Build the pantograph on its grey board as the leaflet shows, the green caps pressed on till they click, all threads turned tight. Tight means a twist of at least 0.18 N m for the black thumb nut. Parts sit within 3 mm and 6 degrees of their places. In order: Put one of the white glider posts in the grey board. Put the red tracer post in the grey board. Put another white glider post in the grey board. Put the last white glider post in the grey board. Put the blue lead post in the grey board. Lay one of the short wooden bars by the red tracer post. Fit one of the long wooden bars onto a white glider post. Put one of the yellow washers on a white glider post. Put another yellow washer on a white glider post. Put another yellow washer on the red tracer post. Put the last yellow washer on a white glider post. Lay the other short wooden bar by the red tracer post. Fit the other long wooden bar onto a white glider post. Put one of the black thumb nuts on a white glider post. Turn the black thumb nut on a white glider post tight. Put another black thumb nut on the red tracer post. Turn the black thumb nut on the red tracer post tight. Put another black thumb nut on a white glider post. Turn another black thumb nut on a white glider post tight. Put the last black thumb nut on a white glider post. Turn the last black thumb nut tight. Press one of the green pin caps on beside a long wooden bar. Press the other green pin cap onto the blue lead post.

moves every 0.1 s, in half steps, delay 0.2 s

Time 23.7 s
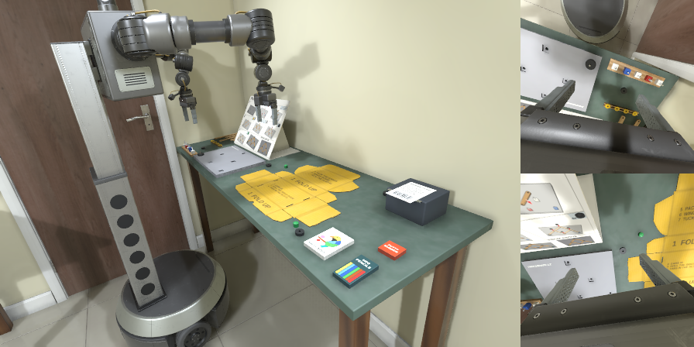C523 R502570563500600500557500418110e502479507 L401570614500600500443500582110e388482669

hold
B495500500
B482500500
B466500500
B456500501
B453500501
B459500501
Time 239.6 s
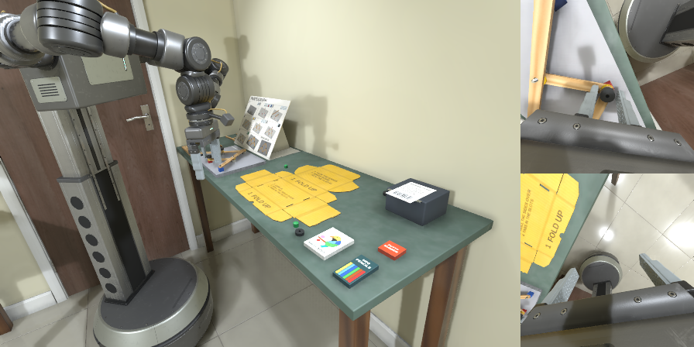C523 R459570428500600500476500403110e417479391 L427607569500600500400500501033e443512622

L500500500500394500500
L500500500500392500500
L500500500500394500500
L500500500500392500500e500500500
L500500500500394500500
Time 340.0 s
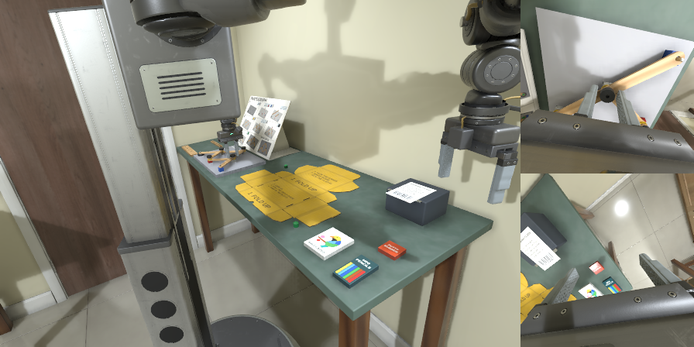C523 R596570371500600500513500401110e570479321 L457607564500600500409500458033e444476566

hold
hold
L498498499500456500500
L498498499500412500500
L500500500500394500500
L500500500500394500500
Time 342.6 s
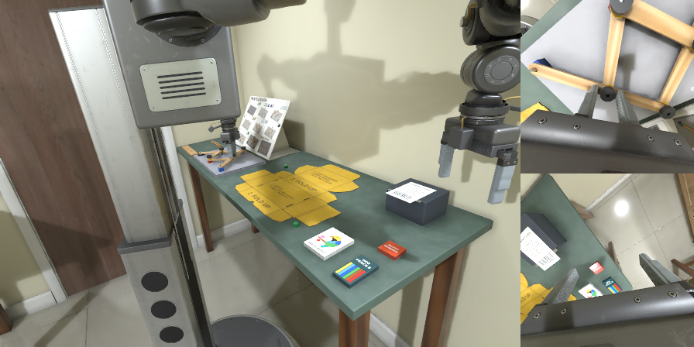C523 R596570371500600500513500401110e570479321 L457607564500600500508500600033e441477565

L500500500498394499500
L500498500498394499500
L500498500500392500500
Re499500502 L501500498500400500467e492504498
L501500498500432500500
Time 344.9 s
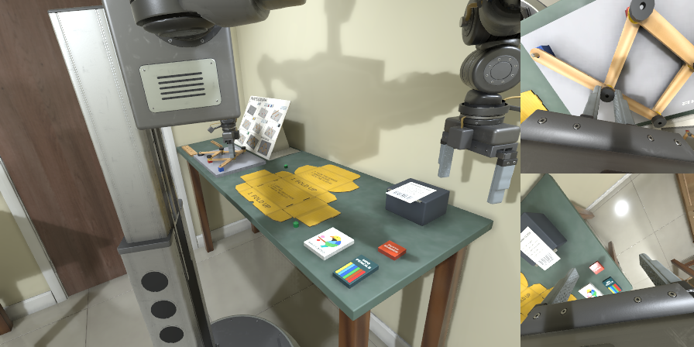C523 R596570372500600500513500401110e570479321 L457607564499600500514500599023e441476565

Re502500501 L503500499498542499500e494502499
L501500498498566499500
L501500498501594498500
L501500498501608498500
L503500499500606500500
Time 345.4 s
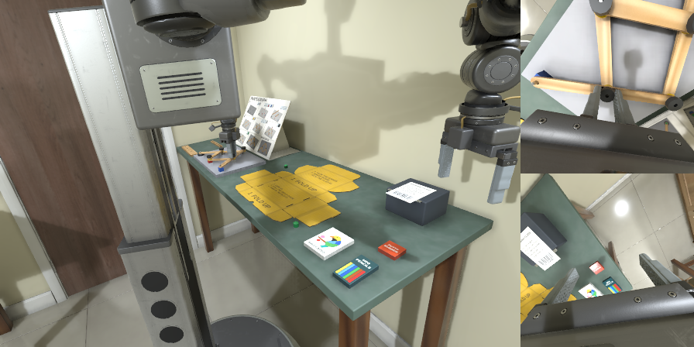C523 R596570372500600500513500401110e570479321 L457607564499600500559500581023e441477565

L503500499500580500500
L503500499499554497500
L501500498499540497500
L501500498501536498500
L501500498500536500500
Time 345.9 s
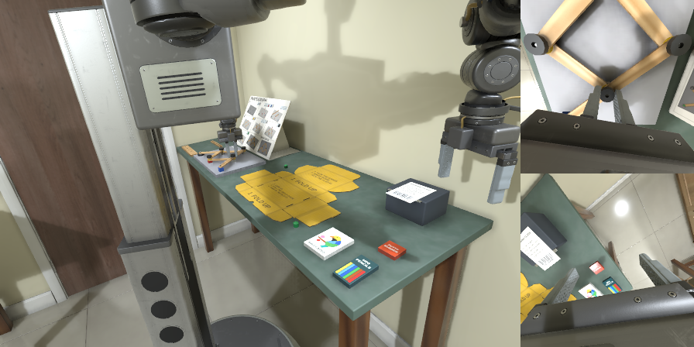C523 R596570371500600500513500401110e570479321 L457607564500600500598500520023e442476566

L501500498500542500500
L501500498499566497500
L501500498498592499500
L501500498500588500500
L501500498501572498500
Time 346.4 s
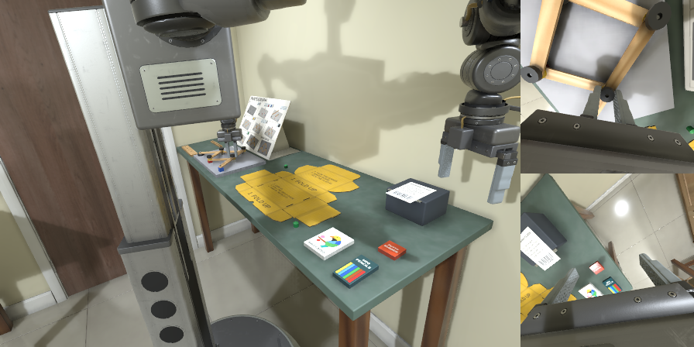C523 R596570371500600500513500401110e570479321 L457607564500600500596500473023e443476566

Re502500501 L501500498498562499500e494502499
L501500498498562499500
L501500498498562499500
L501500498498560499500
L501500498498560499500
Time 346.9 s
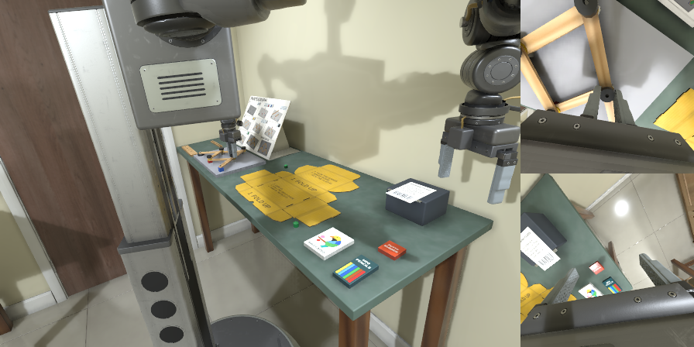C523 R596570371500600500513500401110e570479321 L457607564500600500560501420023e442476566

L501500498498560499500
L500500500500480500500
hold
hold
hold
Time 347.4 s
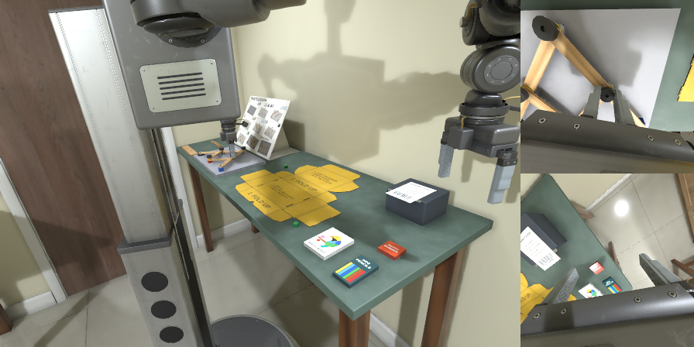C523 R596570372500600500513500401110e570479321 L457607564500600500543501409023e443476566

hold
L500500500500524500500
L500500500500550500500
L500500500500562500500
L500500500500558500500
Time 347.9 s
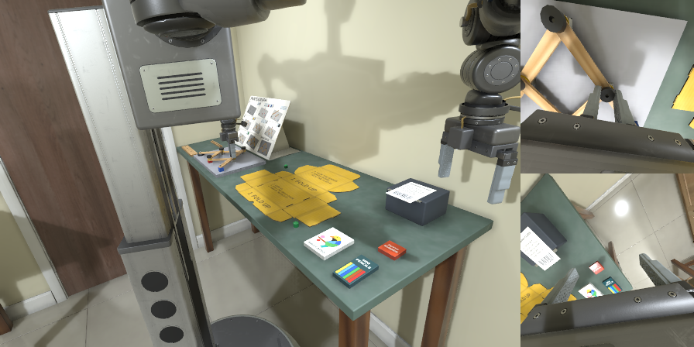C523 R596570371500600500513500401110e570479321 L457607564500600500529500404023e443476566

L500500500500536500500
hold
L500500500500504500500
hold
L500500500500502500513
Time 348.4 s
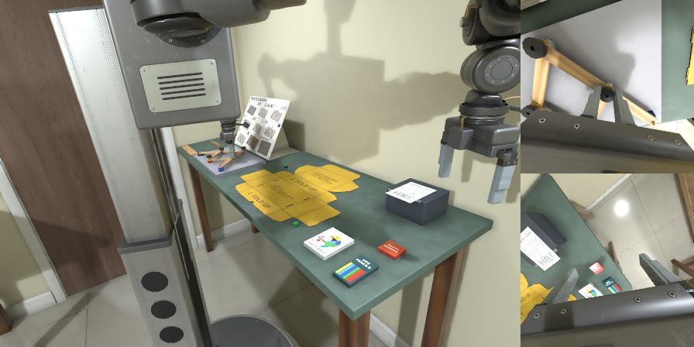C523 R596570371500600500513500401110e570479321 L457607564500600500502500400023e443476566

hold
hold
hold
L500494500
L501474498
L508454497500500500494
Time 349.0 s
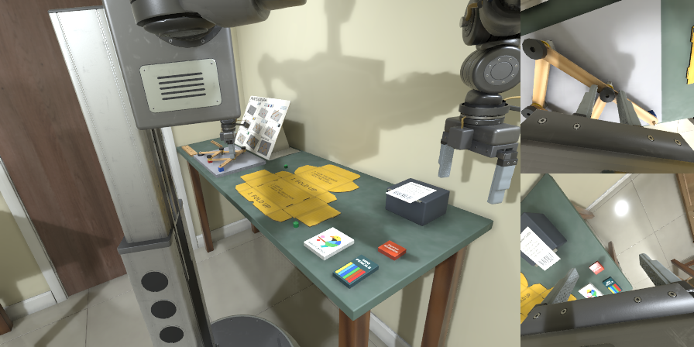C523 R596570371500600500513500401110e570479321 L457607564500600500501500400036e443476566

L539454483
L574468468
L596488458
L604504456
L606510456500502500500
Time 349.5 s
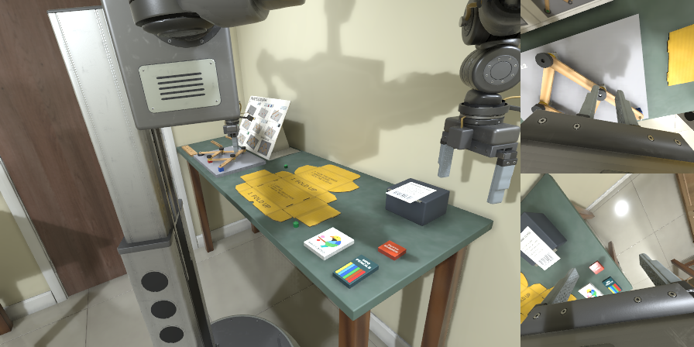C523 R596570371500600500513500401110e570479321 L467598559500600501501501400030e442473565

L607510455
L605508454
L605508454
L604508456
L596508458499502502500e580546493
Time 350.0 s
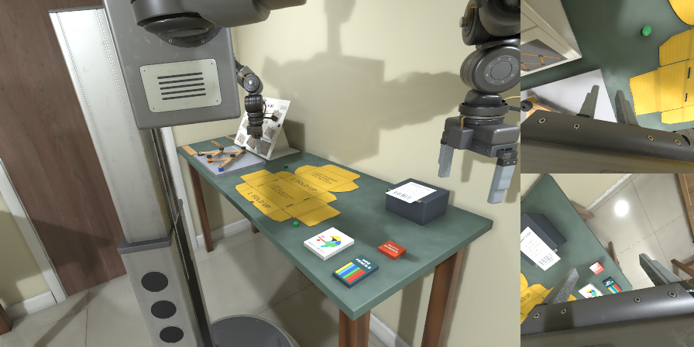C523 R596570372500600500513500401110e570479321 L496600547500600500500500400030e458489567

L579508466
L560504475
L534504485
L519500491
hold
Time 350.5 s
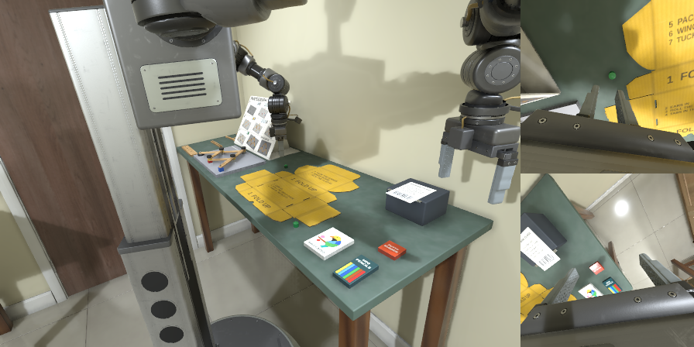C523 R596570371500600500513500401110e570479321 L517602538499600500499500400030e474498564

L501500498
hold
hold
L500520500
L501542498501500498500
L501554498
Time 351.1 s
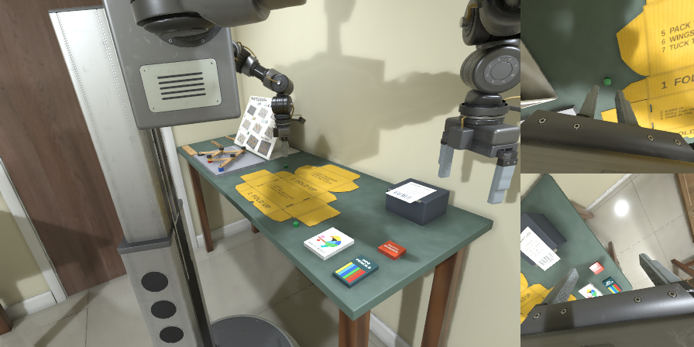C523 R596570371500600500513500401110e570479321 L518603538500600500499500400030e476499564

L502552501
L502542501
L498532499
L498516499
L498506499
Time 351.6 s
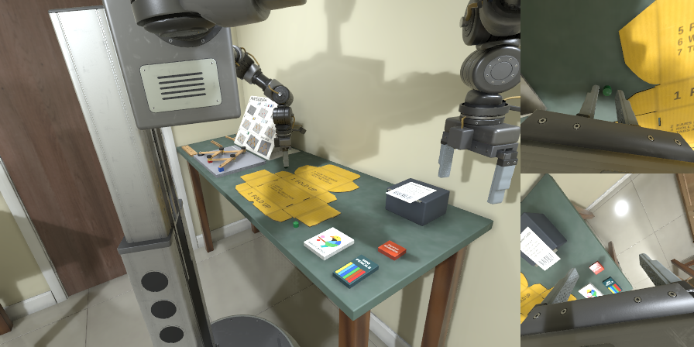C523 R596570372500600500513500401110e570479321 L519615538500600500499500400030e478506562

hold
L500500500500500500470
hold
hold
hold
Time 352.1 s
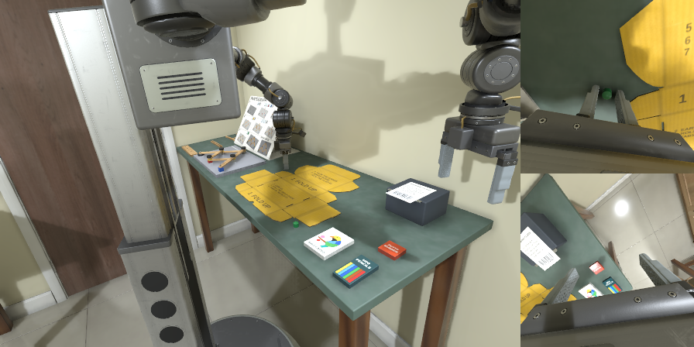C523 R596570371500600500513500401110e570479321 L518617538500600500499500400025e478506562

hold
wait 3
L500474500
L499446502
L488420508
L471410515
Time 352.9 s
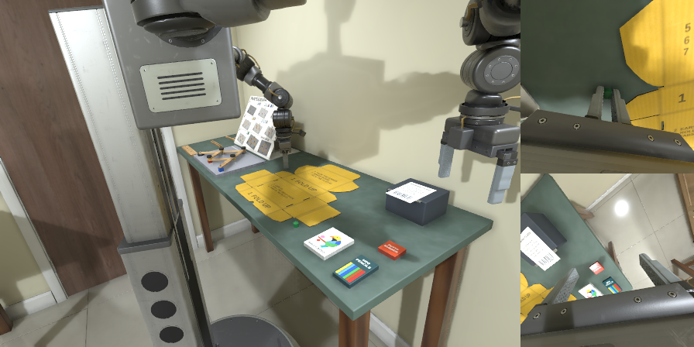C523 R596570372500600500513500401110e570479321 L519613538501600500499500400015e477503563

L441434532
L415466547
L400490555
L398500559
L398504559
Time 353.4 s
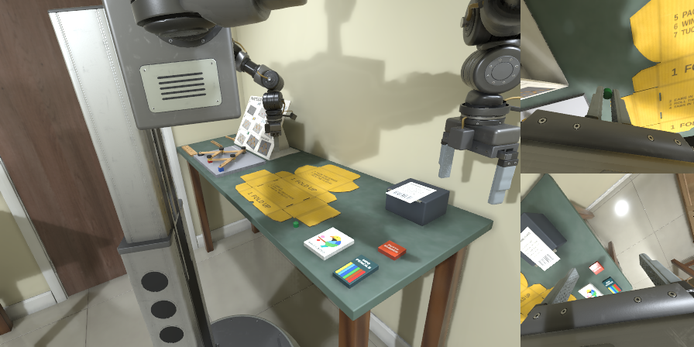C523 R596570371500600500513500401110e570479321 L505598545500600501499501400015e459488567

L401502558
L399500557
L399502557
L398502559e460464491
L398502559e465470490
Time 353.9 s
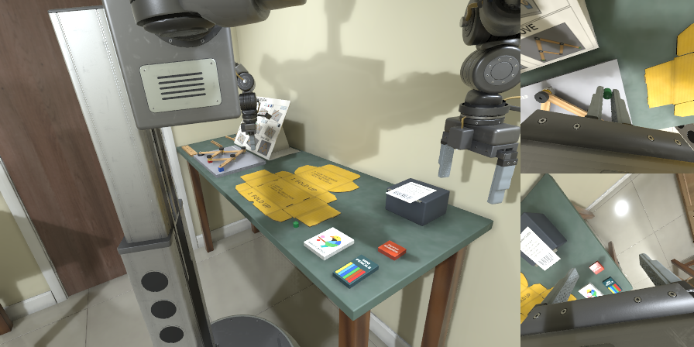C523 R596570371500600500513500401110e570479321 L478598561500600500499500400015e444474566

L402502556e473474492
L399502557e483480494
L401502558e486490496
L399502557e490500498
L401502558
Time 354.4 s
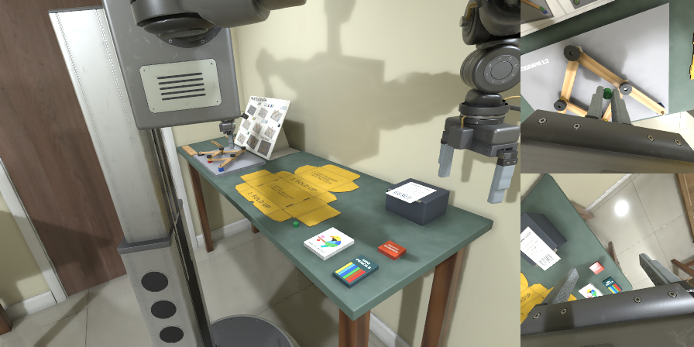C523 R596570371500600500513500401110e570479321 L451599576500600500499500400015e437469564

L399504557
L399504557
L401502558e526548510
L421502547e533560509
L439502538
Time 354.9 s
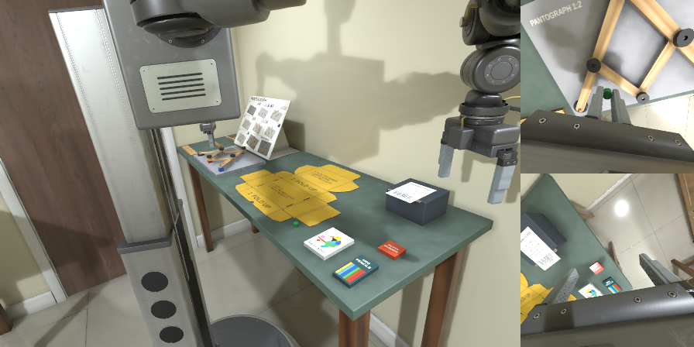C523 R596570371500600500513500401110e570479321 L424600592500600500499500400015e440475565

L450502532
L460506525501502498500
L470522513
L482524505
L492514503
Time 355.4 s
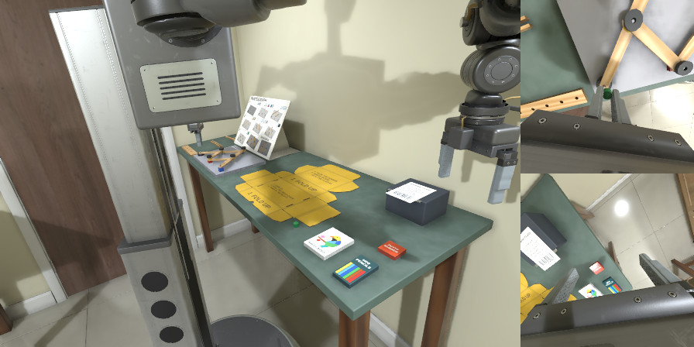C523 R596570371500600500513500401110e570479321 L409601601500600500498500400015e444497564

hold
hold
hold
hold
hold
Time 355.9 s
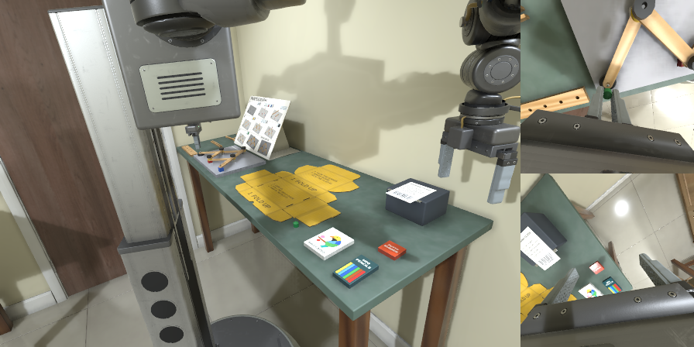C523 R596570371500600500513500401110e570479321 L407604601500600500498500400015e442500563

L503502499e499492502
L504504500e499492502
L504506500e500496500
L504506500e500498500
L504506500e500498500
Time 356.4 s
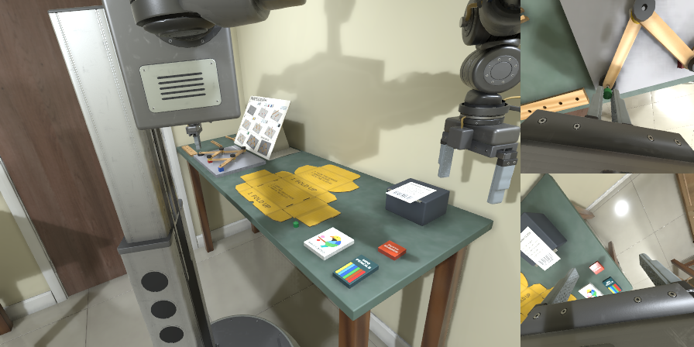C523 R596570371500600500513500401110e570479321 L408605601501600500498500400015e442499563

L504506500e500498500
L502508501499500502500e498502499
L502508501
L501508498
L500508500
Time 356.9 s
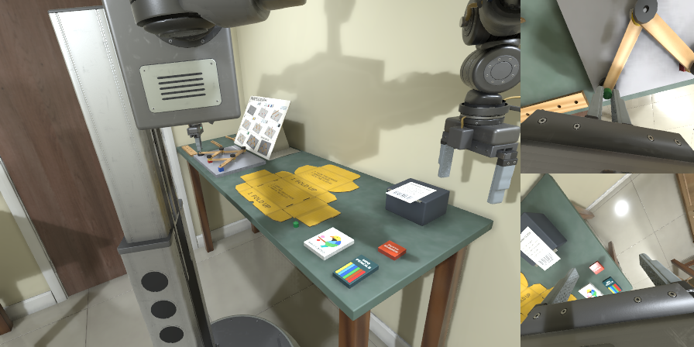C523 R596570371500600500513500401110e570479321 L409607602500600500498500400015e442499563

L500508500
L500510500
Le494500499
hold
hold
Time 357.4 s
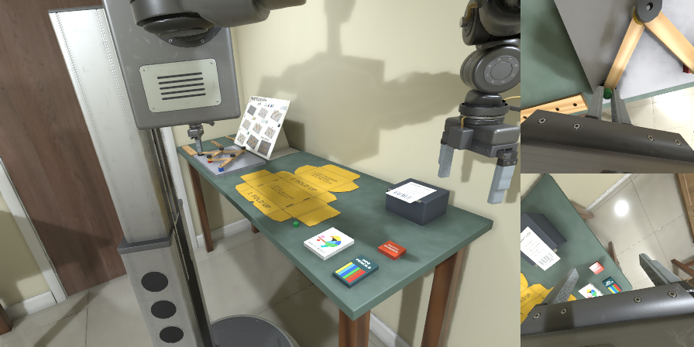C523 R596570372500600500513500401110e570479321 L409609602500600500498500400015e441501563

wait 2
L500504500
L500510500
L501514498
L501518498
L501520498
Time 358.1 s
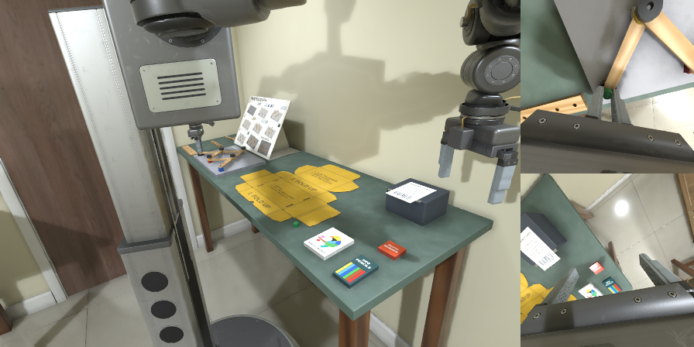C523 R596570371500600500513500401110e570479321 L409609602500600500498500400015e440502562

L501520498
hold
hold
L501518498
L501510498
L501502498498498499513
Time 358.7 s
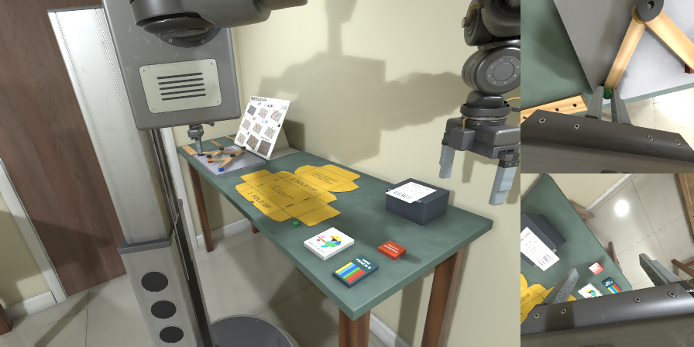C523 R596571371500600500513500401110e570479321 L409609602500600501498501400015e440502562

L501500498
hold
hold
L501494498
L500474500e503464508
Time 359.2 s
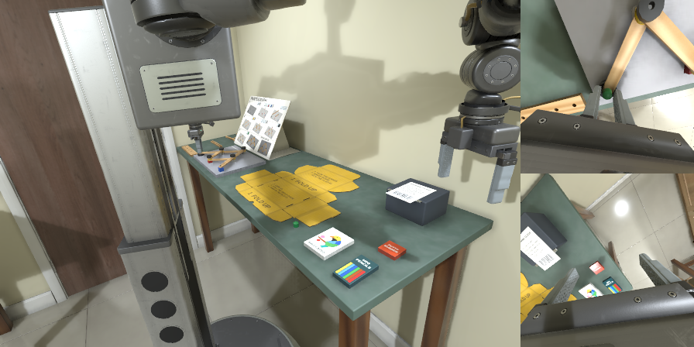C523 R596570372500600500513500401110e570479321 L409609602500600500499500400028e441501563

L503454497
L523444478
L545450450500500500503
L562468427
L572488414
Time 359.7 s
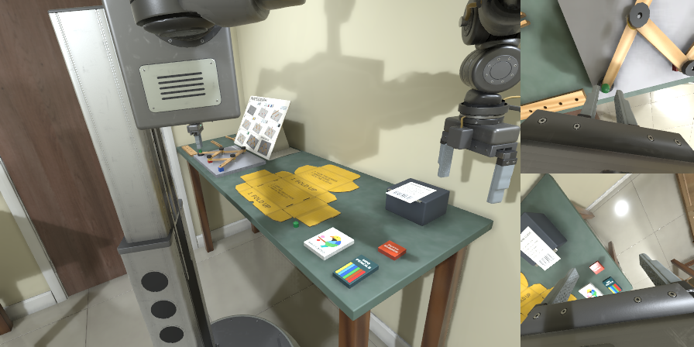C523 R596570372500600500513500401110e570479321 L412600599500600500499500400028e444482566

L573500413
L572504416
L573504417
L574502415
L574500415
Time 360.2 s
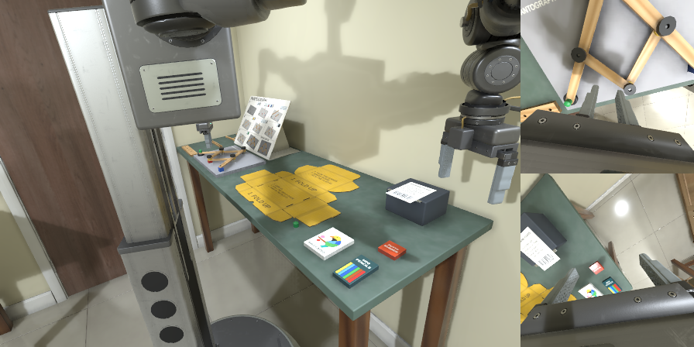C523 R596570372500600500513500401110e570479321 L431598577500600500499500400031e446467566

L573500417
L572502416
L572504414
L574504415
L573502417
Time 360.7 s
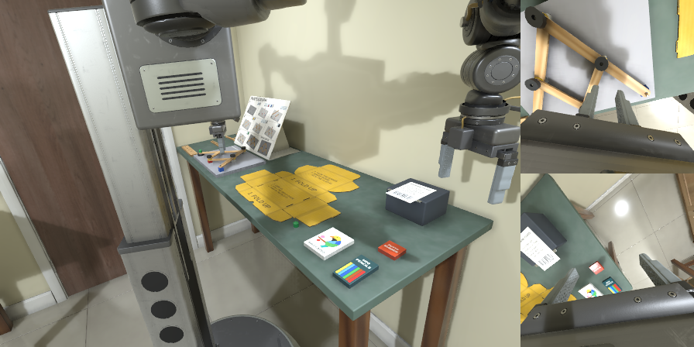C523 R596570371500600500513500401110e570479321 L451598554500600500499500400031e447467566

L574502415
L572502414
L572502414
L572502414
L574504415
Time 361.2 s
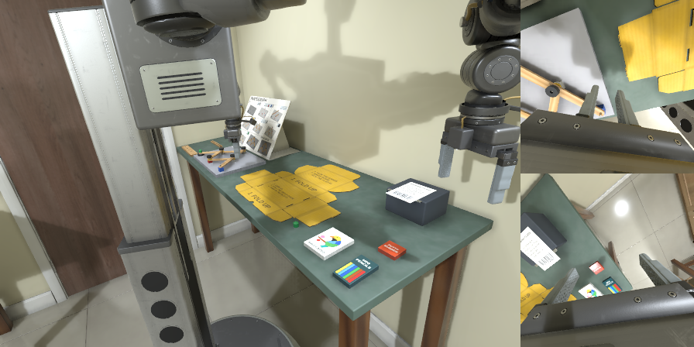C523 R596570371500600500513500401110e570479321 L470599532500600500499500400031e451481567

L573504417
L573502417
L572502416e609616460
L572502416e635592450
L573502417e654562443
